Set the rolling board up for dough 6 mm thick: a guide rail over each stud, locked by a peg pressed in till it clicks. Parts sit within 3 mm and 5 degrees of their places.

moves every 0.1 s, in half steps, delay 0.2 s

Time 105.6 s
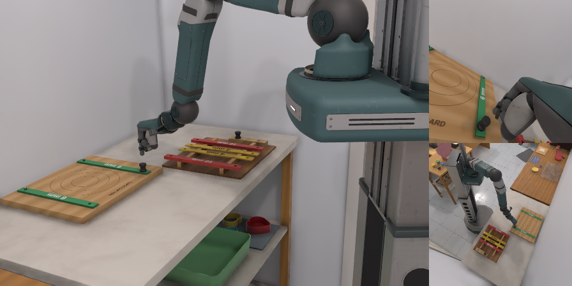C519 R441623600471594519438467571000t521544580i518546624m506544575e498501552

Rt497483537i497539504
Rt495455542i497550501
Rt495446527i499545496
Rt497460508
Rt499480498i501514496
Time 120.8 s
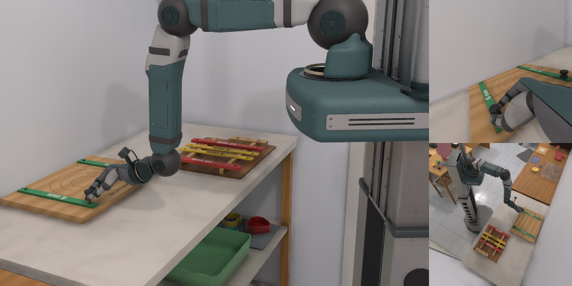C519 R414632545422556472467500594005t515532624i516558626m507545562e479518528

R500506500t500509498i502490497
Rt500511497i502489496
Rt500513496i502487495
R501504498t500517495i503483493m500500501
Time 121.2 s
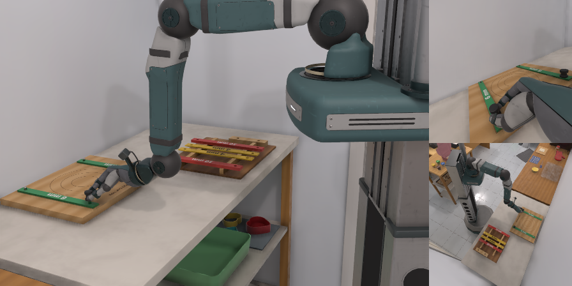C519 R414633545422556473467500594005t516532624i516557626m507545562e479519528

R502508497t501526490i504475488
R502512497i504474487
R504516495t501527489i503473487
R504516495t503527489
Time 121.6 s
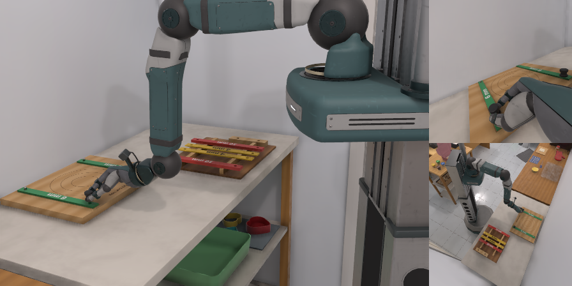C519 R415634545422556472467500594003t516532624i518557625m507545563e479520528

R504518495
R504518495
hold
hold
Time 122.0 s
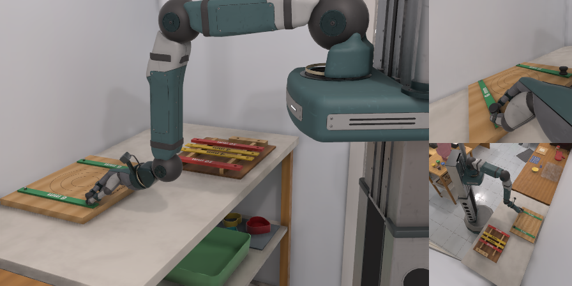C519 R415635545421555473467499594003t516534623i518558626m507545563e479522528

R504520495
R504524495
R504524495
R507522495
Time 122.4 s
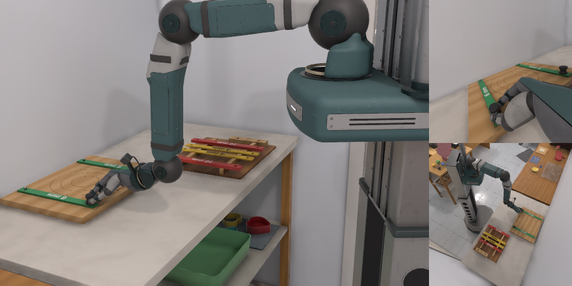C519 R415636545421555473467499594002t516534623i518558626m507545563e479522528

hold
hold
R501508498498500496500
R496496502
R496496502
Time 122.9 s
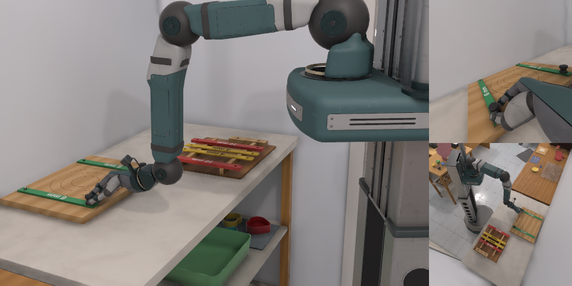C519 R415636545421555473467499594002t518534623i518559626m507545563e479524528

hold
R499498502
Rt503522491i503474488m500500499
Rt502517494i502480492
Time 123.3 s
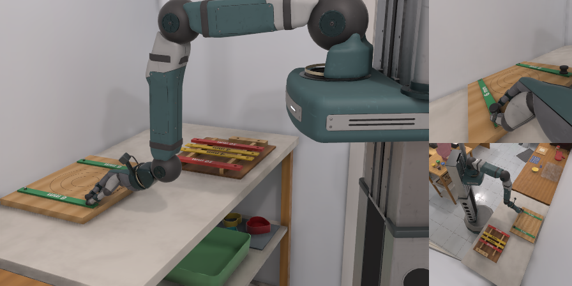C519 R415636545422556472467500594003t515534623i517558626m507545563e479522528

Rt501506498i500493498m499500500
Rt500499500i500501500m500500501
Rt501498500i501504500
R502500501t501496500i501505500
R510496503500502500500t501484500i500519499m500498503
R521490506t500478500i499519500m500499503
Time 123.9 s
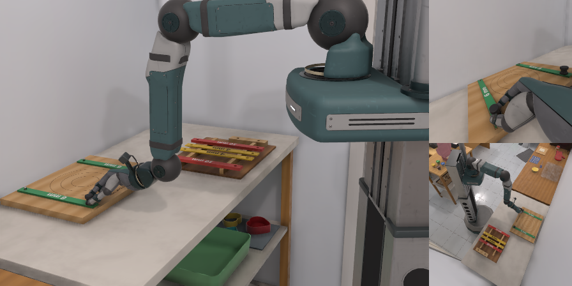C519 R414636545422556472467500594006t515531624i517560626m507545563e479522528

R530472511500504500500t500486500m500498508
R534450511500506500500t500495500i499505500m500499507
R534424511t500501500m500500506
R534410509500504500500m499501504
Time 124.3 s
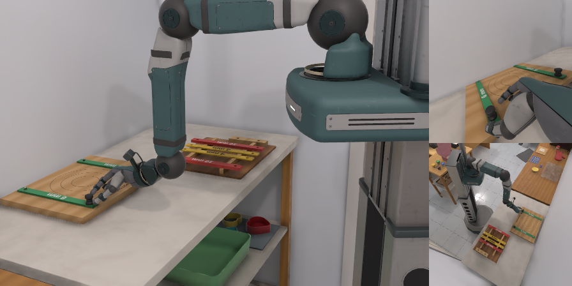C519 R419631547421556474469500595033t515513624i516579626m507543569e481515530

R535412510500506500500
R539424512500506500500
R539442512500506500500
R534462511500506500500
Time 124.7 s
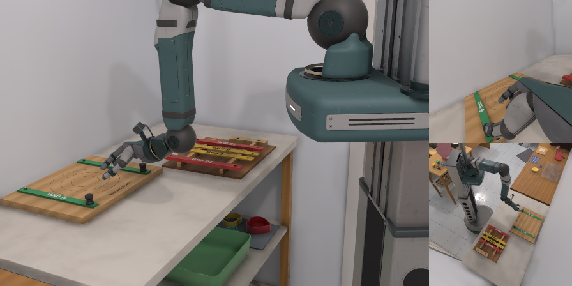C519 R426615549420556477472500596033t515514624i516579626m506543574e484501531

R522488507
R510506503
R503512500
hold
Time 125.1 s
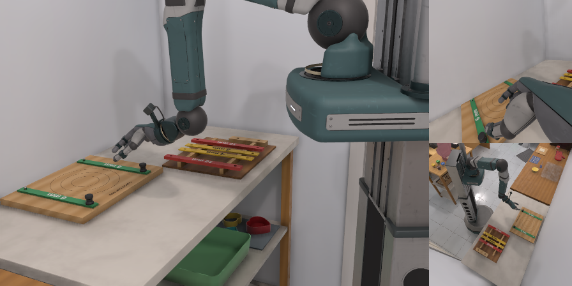C519 R433607552420556480476500597033t515514624i516579626m506544574e487492533

R500500500
hold
hold
hold
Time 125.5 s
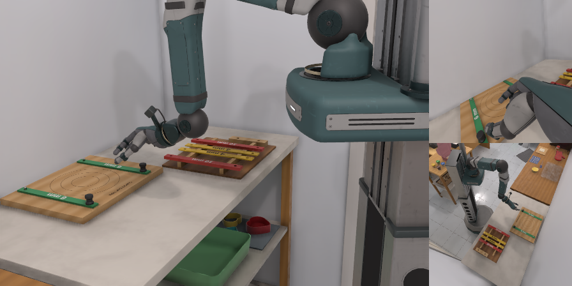C519 R433608552420556480476500597033t515514624i516579626m506544574e487493533

hold
hold
hold
hold
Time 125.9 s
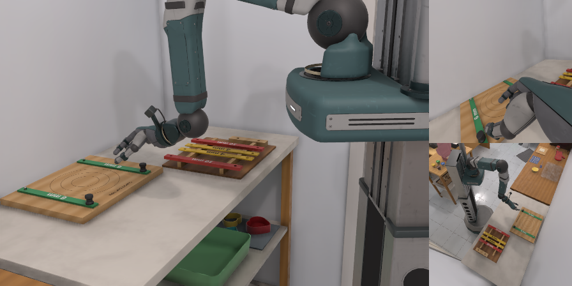C519 R433608552420556480476500597033t515514624i516579626m506544574e487493533

hold
hold
hold
hold
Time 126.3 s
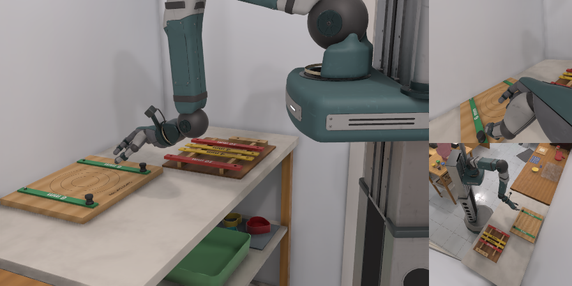C519 R433608552420556480476500597033t515514624i516579626m506544574e487493533

done
